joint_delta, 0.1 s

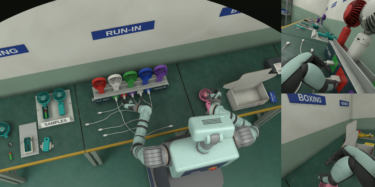R joints 8 40 -31 144 117 126 -96, 393 -248 255, 75 25 -62, 31 -95 -1, 14, tips 13 21 105, 13 58 105, 6 37 62. L joints 17 14 -26 77 108 85 -38, 538 290 67, 90 9 -43, 15 -98 10, 14, tips 12 -21 104, 13 -58 105, 6 -37 60. Torso joints 373. Base. Camera -228 397 1894, 39 -11 -91, -23 -97 2

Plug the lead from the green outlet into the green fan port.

R500500500500499501500501t500500500i500500500m500500499 L458530473597521506433499t500500500i500500500m500500502 B500500500
